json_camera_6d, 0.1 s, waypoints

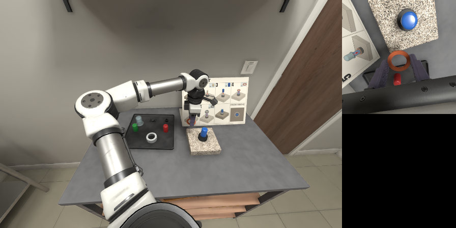R 107 32 609, 0 76 65, -5 65 -76, 45. Base. Head -12 40. Camera 557, 0 -77 -64
{"arm": {"position": [0.107, 0.032, 0.609], "rotation": [0.999, 0.035, -0.037, -0.051, 0.650, -0.758], "gripper": 0.045}, "base": [0.000, 0.000, 0.000], "head": [-0.208, 0.699]}

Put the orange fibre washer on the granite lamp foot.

{"arm": {"position": [0.168, 0.057, 0.583], "rotation": [0.999, 0.035, -0.029, -0.044, 0.643, -0.764], "gripper": 0.036}, "base": [0.000, 0.000, 0.000], "head": [-0.205, 0.699]}
